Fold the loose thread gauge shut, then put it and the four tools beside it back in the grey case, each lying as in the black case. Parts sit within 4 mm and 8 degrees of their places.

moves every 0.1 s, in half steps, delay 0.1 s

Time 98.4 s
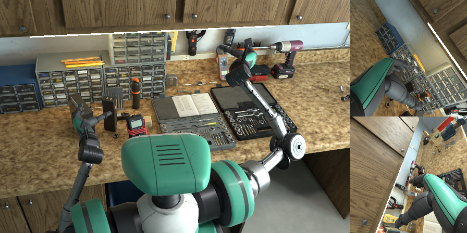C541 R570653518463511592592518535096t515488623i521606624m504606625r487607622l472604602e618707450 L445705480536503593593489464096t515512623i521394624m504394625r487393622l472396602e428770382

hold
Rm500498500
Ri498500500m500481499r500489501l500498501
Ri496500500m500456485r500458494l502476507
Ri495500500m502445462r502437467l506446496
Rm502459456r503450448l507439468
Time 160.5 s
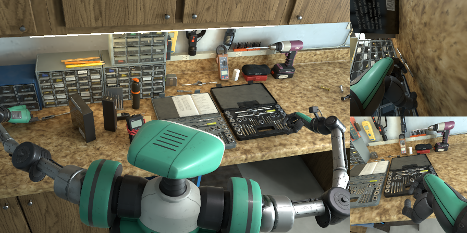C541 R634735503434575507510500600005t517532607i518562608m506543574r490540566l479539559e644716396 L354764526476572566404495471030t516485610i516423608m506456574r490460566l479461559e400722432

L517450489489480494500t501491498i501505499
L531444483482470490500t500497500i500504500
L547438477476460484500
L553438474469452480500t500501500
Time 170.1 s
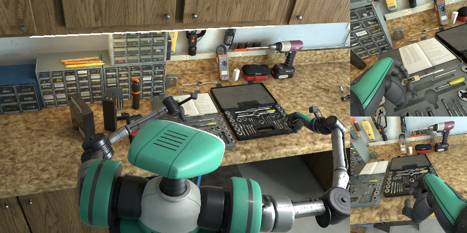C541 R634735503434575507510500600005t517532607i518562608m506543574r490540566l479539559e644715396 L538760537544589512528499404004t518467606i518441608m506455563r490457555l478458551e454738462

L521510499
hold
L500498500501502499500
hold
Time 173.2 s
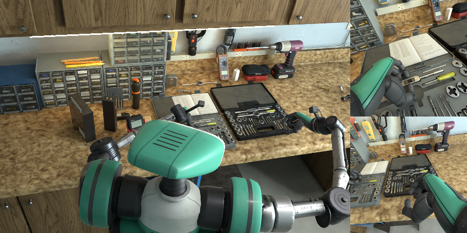C541 R634735503434575507510500600005t517532607i518562608m506543574r490540566l479539559e644715396 L543765537545588512527500404010t518472606i518437608m506456565r490458557l478459552e456741461

L500498500
L499492501i499497500r500500502l501500502
L499482501i499496500
L500470500i500498500m500500501r500501503l500500502
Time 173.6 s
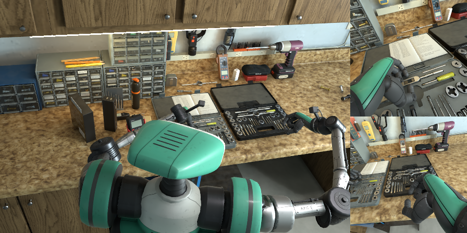C541 R634735503434575507510500600005t517532607i518562608m506543574r490540566l479539559e644715396 L542764537545588512527500404012t518472606i517434608m506456570r490459560l478460555e456740461

L501464499i500501500m500500502r500502503l500500502
L501474499m500500503r500501503
L500488500r500500502l500500502
Lm500500502r500500502
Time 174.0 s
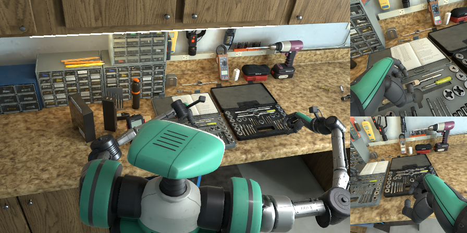C541 R634735503434575507510500600005t517532607i518562608m506543574r490540566l479539559e644715396 L543759537545588512527500404012t518472606i517434608m506456573r490460564l478460557e457738462

Lr500500502
Ll501501501
L499498496500502500500l501502502
L497494489500506500500l501501501
L495484469500520500500
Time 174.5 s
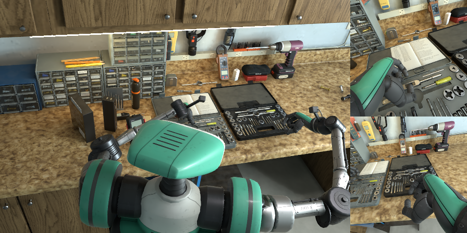C541 R634735503434575507510500600005t517532607i518562608m506543574r490540566l479539559e644715396 L543759536545588512526500403011t518472606i517434608m506456574r490460566l479461559e456738462

L489472446500536500500
L486460422500554500500
L483456408500566500500e425492486
L477456402500570500500
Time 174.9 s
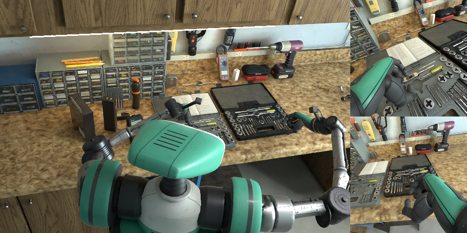C541 R634735503434574507510500600005t517532607i518562608m506543574r490540566l479539559e644715396 L541753524547588500499500400012t518472606i517434608m506456574r490460566l479461559e444739460

L472464402499570501500
L469468399499570501500
L467468398497574500500
L466462396499574499500
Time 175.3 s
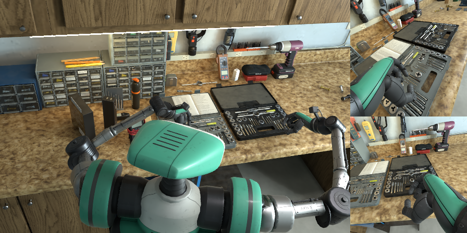C541 R634735503434574507510500600005t517532607i518562608m506543574r490540566l479539559e644715396 L534745501539589477448501415012t518472606i517434608m506456574r490460566l479461559e432737456

L466458393499574499500
L473456401500570500500
L481460412499562501500
L490468438499546501500
